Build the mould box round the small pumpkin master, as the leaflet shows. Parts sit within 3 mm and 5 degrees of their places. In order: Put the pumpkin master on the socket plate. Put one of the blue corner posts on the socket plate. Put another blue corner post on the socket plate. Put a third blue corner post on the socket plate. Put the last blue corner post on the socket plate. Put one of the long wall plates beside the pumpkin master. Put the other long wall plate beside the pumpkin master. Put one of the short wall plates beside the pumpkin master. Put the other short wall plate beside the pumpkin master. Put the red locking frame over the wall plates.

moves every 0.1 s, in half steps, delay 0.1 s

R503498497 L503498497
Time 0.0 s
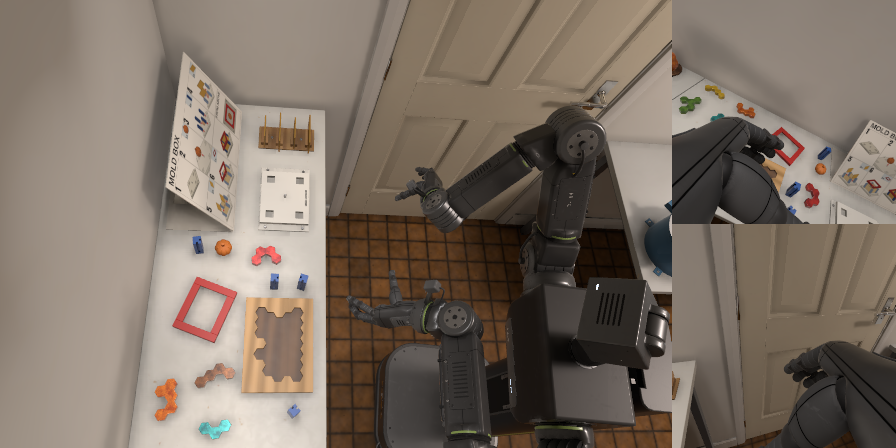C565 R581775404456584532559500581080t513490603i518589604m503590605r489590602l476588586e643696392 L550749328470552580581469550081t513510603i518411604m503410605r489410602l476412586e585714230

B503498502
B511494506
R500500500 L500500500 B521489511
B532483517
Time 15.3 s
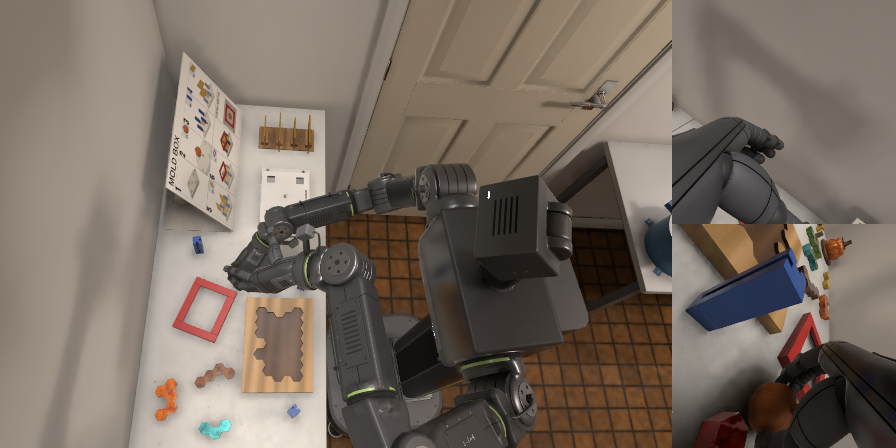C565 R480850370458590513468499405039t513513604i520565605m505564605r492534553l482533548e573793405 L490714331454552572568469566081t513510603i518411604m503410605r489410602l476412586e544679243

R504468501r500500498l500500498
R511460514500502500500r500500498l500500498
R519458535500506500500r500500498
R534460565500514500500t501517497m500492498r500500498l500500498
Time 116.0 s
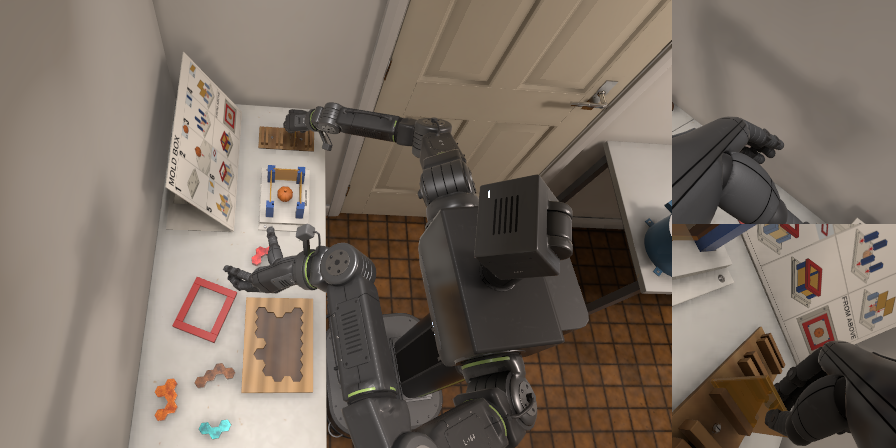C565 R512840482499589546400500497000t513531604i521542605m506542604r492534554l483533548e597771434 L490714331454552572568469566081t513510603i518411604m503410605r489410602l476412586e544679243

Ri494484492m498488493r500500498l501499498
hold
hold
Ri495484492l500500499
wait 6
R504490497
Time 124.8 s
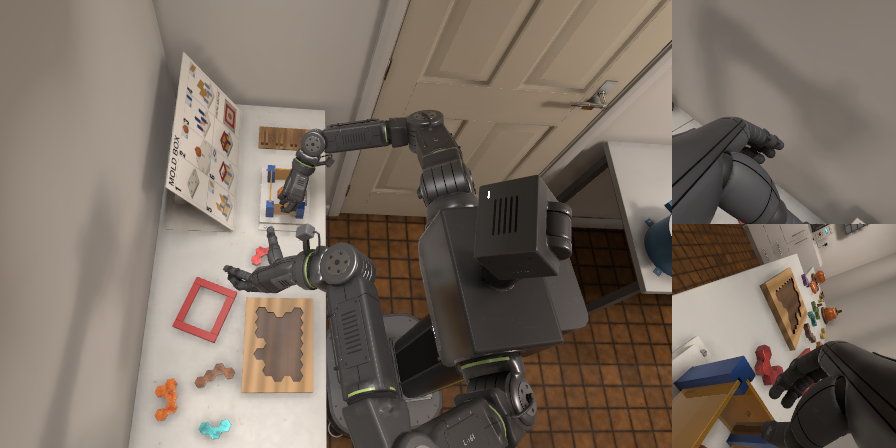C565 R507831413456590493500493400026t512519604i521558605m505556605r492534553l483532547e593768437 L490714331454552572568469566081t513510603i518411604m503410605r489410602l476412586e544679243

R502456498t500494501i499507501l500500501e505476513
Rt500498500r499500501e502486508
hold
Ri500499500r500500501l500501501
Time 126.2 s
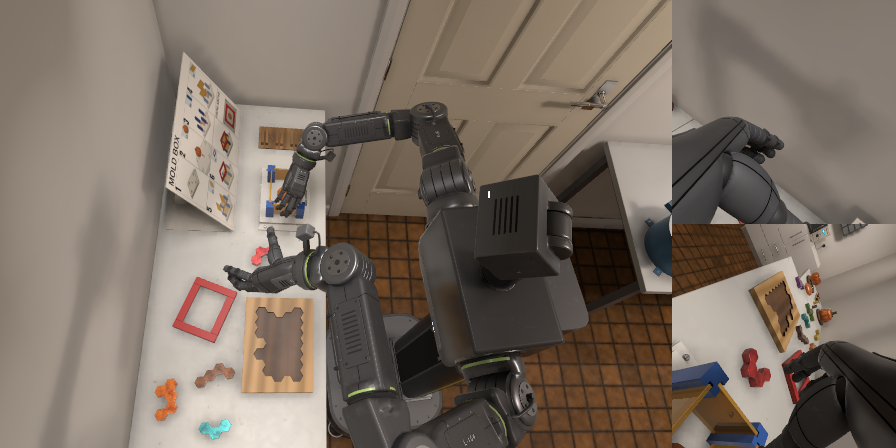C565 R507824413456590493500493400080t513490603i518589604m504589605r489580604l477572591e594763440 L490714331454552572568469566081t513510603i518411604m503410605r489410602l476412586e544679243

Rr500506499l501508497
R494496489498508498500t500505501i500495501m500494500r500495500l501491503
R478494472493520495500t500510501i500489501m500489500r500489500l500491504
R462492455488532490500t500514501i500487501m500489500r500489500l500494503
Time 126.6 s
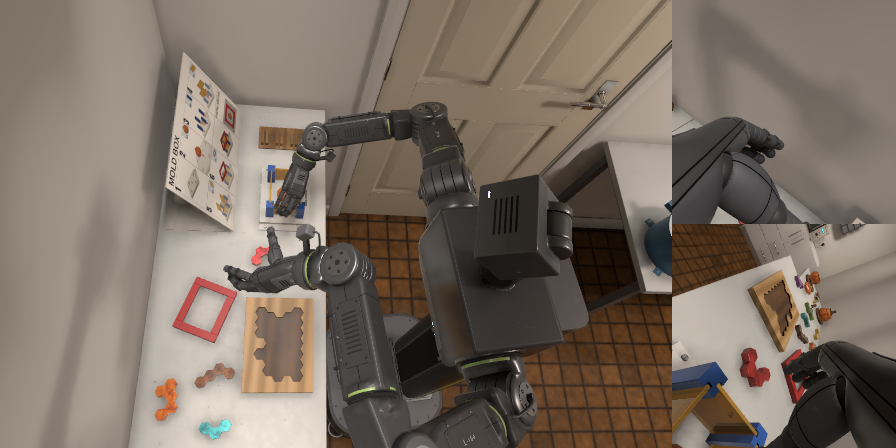C565 R507824413456590494499492400080t513493604i518585605m504586606r490586603l477579590e594763440 L490714331454552572568469566081t513510603i518411604m503410605r489410602l476412586e544679243

R450490445483540489500t500512500i500489500m500489500r500490499l500497501
R447490439483544487500t500504500i500499500m500499500r500495500l500499500
R444490436481544486500t500514500i500493500m500495500r500496500l500498500
R444488436481544486500t500502500i500498500l500499500
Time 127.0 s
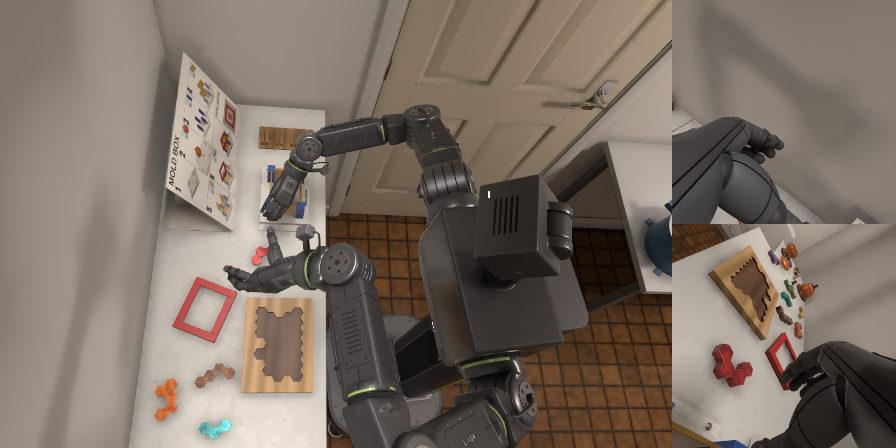C565 R499824405461592495478486404058t513505605i518575606m504576606r490574602l477575591e590765439 L490714331454552572568469566081t513510603i518411604m503410605r489410602l476412586e544679243

R442488436481546486500t500509500i500496500m500497500
R442490434481546488500t500496500i500501500m500498500
R442492434481546488500
R442494434481546488500
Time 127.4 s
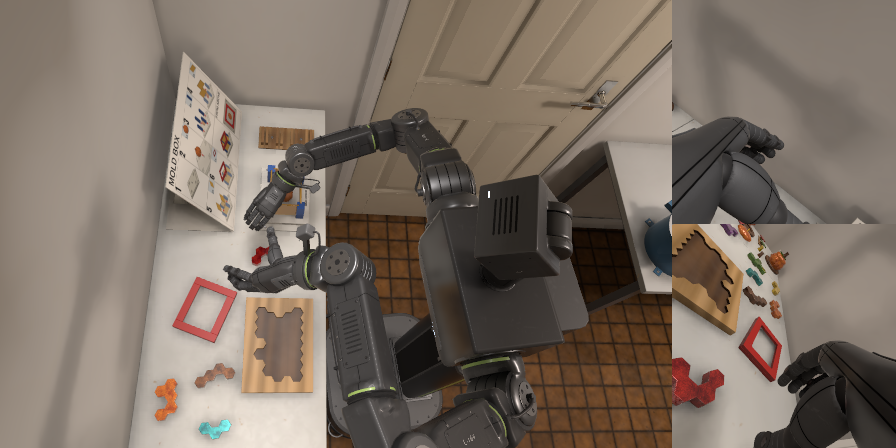C565 R490823395468595495454480414049t513510605i518571606m504572606r490573602l477574591e584768438 L490714331454552572568469566081t513510603i518411604m503410605r489410602l476412586e544679243

R442496434481546486500
R442498434481546486500
R442502436481546486500
R442504436481546488500
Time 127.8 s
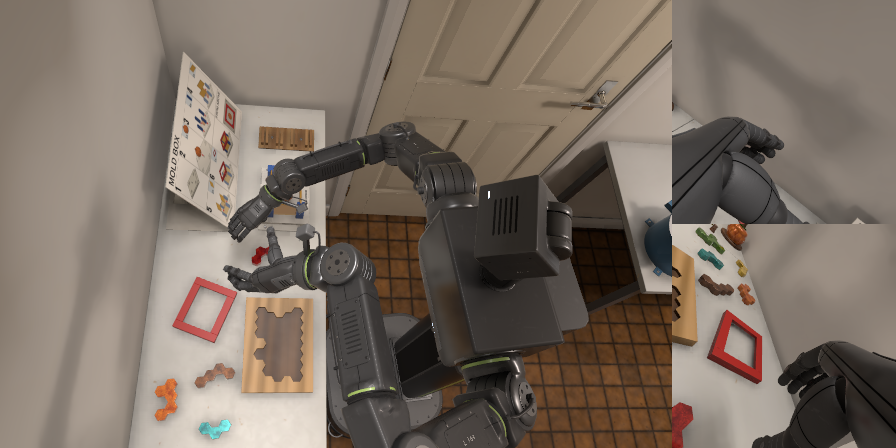C565 R481823385474596492433476430052t513507605i518572606m504572606r490573602l477574591e577774432 L490714331454552572568469566081t513510603i518411604m503410605r489410602l476412586e544679243

R442508436483548487500
R442510436483548487500
R443514438483548485500
R444518438483546485500
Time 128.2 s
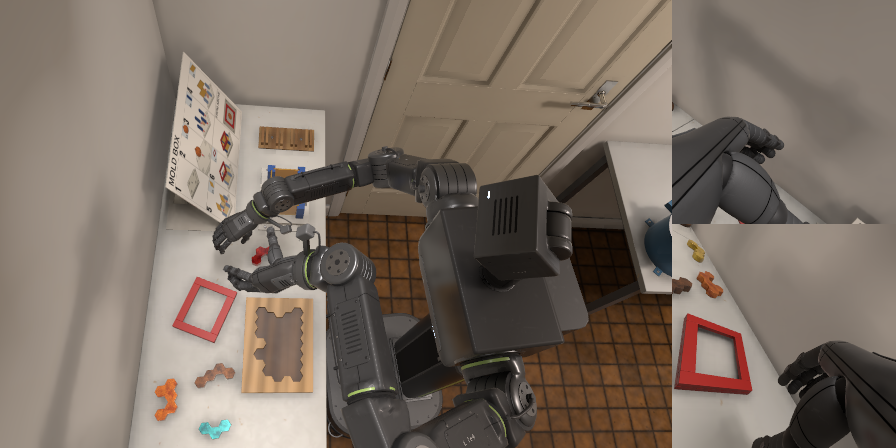C565 R473824376479597488416476451052t513507605i518572606m504572606r490573602l477574591e571784419 L490714331454552572568469566081t513510603i518411604m503410605r489410602l476412586e544679243

R444520438483546485500
R444524438483546485500
R447526439483546485500
R447528441483548485500
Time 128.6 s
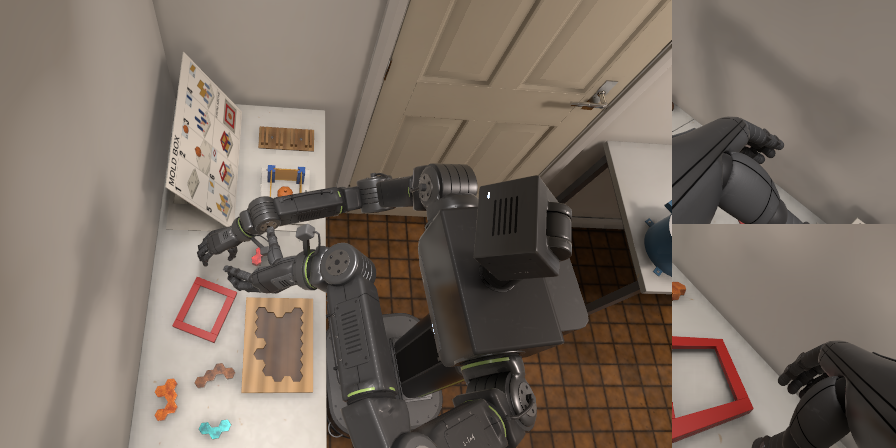C565 R464828366484597483405480475052t513507605i518572606m504572606r490573602l477574591e565792404 L490714331454552572568469566081t513510603i518411604m503410605r489410602l476412586e544679243

R447530441483548487500
R447530439483546485500e449500408
R449532439483546485500e440488426
R449534441483546485500e435478442
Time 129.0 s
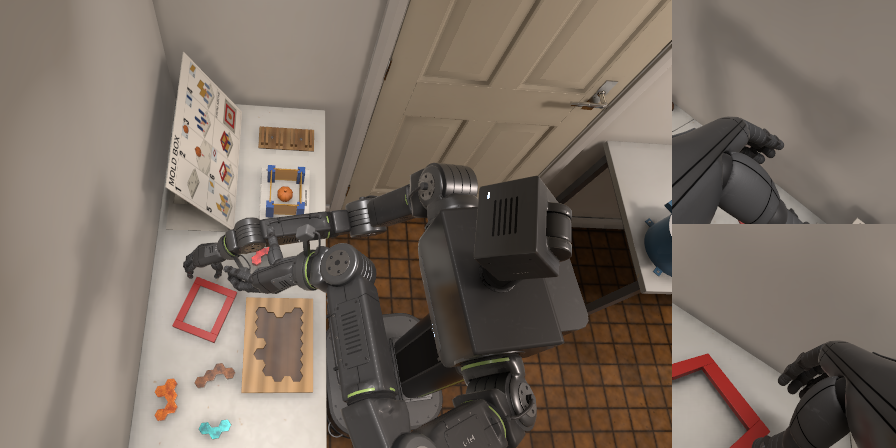C565 R455833357488597477401487501052t513507605i518572606m504572606r490573602l477574591e558794388 L490714331454552572568469566081t513510603i518411604m503410605r489410602l476412586e544679243

R450536443483546485500e432470447
R455538450485542487500e433466452
R463540459488536490500e440466457
R476534470491526494500
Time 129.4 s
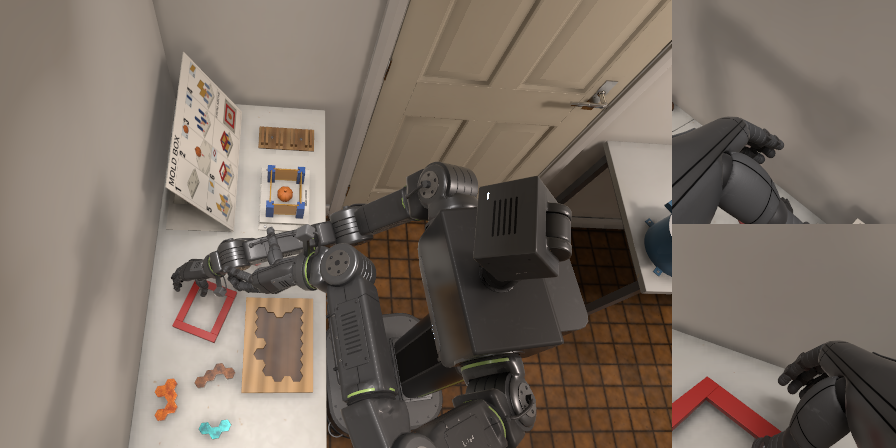C565 R447839348489595471403497525052t513507605i518572606m504572606r490573602l477574591e548790379 L490714331454552572568469566081t513510603i518411604m503410605r489410602l476412586e544679243

R487522484
hold
hold
hold
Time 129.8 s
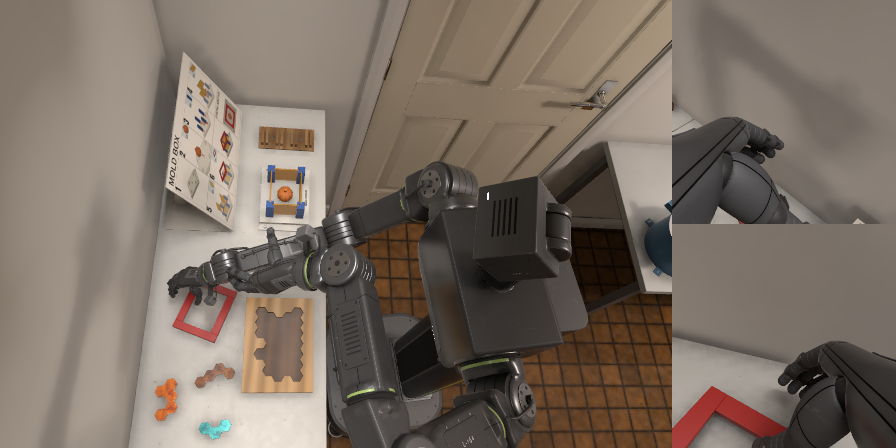C565 R445843345489594469406499533052t513507605i518572606m504572606r490573602l477574591e543787375 L490714331454552572568469566081t513510603i518411604m503410605r489410602l476412586e544679243

hold
R502498500
hold
hold
R502498502
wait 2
R504516501500502498500t500504500i500496500m500494500r500495500l500493500
R506534501t500510500i500490500m500489500r500489500l500488500
R506546501502502498500t500510500i500489500m500488500r500488500l500488500
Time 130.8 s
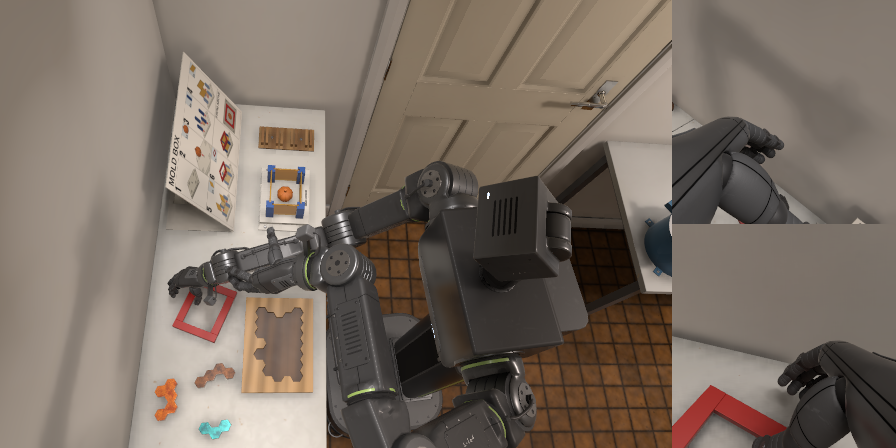C565 R445844346489594469406500534047t513509605i518570606m504568606r490570602l477569592e543787375 L490714331454552572568469566081t513510603i518411604m503410605r489410602l476412586e544679243

R506546501t500511500i500488500m500487500r500488500l500488500
R504538501t500511500i500487500m500489500r500488500l500494500
R504530499t500510500i500493500m500494500r500494500l500495500
R504520499t500505499i500495499m500496499r500495500l500496500
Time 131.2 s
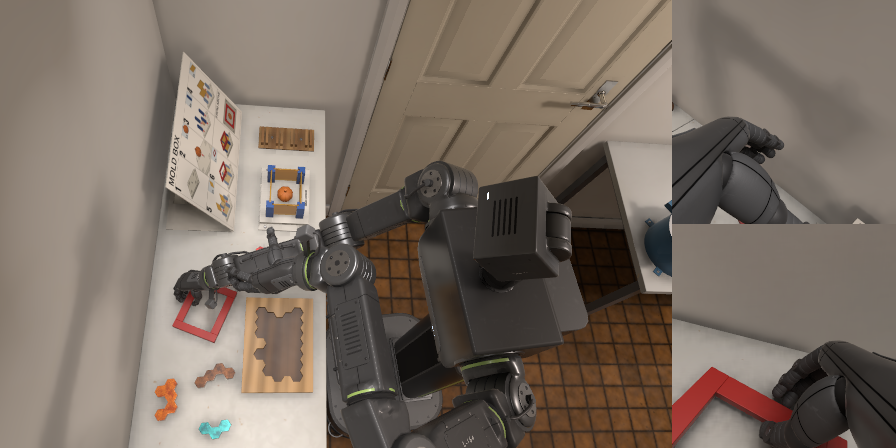C565 R445851346489595470406500534019t513522605i518554606m504553606r490554603l477557592e541786373 L490714331454552572568469566081t513510603i518411604m503410605r489410602l476412586e544679243

Rt500504498i500496498r500494500l500493500
Rt501514495i500491497m500495498r500498499l500493500
Rt502523491i499488496m500493497r500497499
Rt503529488i499485495m500492497r500496499l501498500
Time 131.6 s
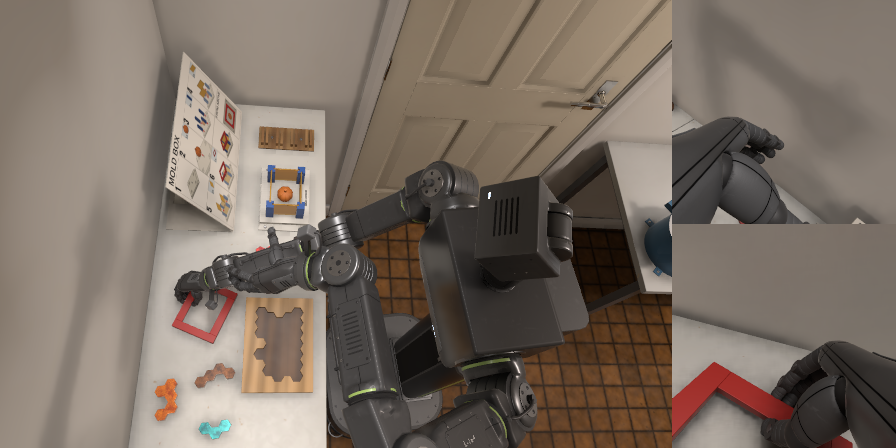C565 R445852346489595470406500534015t513523604i518552605m504552605r490552602l476550592e540785372 L490714331454552572568469566081t513510603i518411604m503410605r489410602l476412586e544679243

Rt503529487i499485494r500498499l501498499
Rt503529487i499484493m500492496r500498499
Rt502527489i499484494m500492497
Rt502525490i500486495m500493497r500499500l501499500
Rt501523491
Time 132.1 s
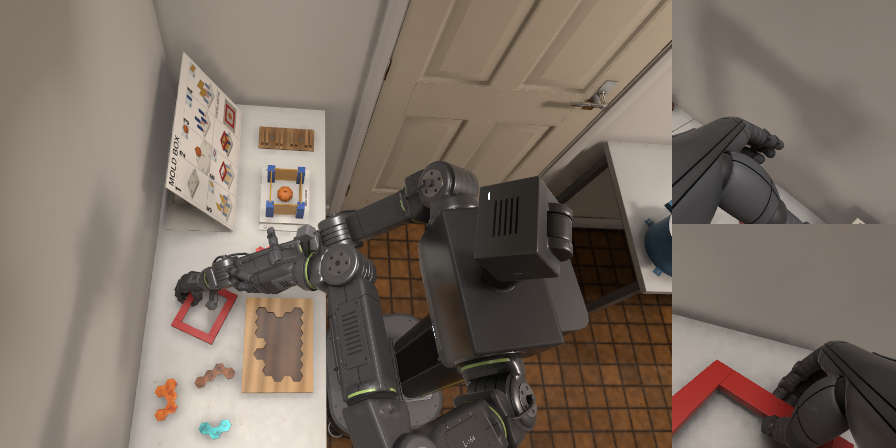C565 R445852346489595470406500534014t513525604i517552605m503551605r490551601l477550592e540785372 L490714331454552572568469566081t513510603i518411604m503410605r489410602l476412586e544679243

Rt501521493i500488496m501494498
R504502501t500519493i499489496r500500501
R504498501t500518494i499490497m501495498
R504492501t500516495m500495498
R504482501t500517495
R502470500r500499500
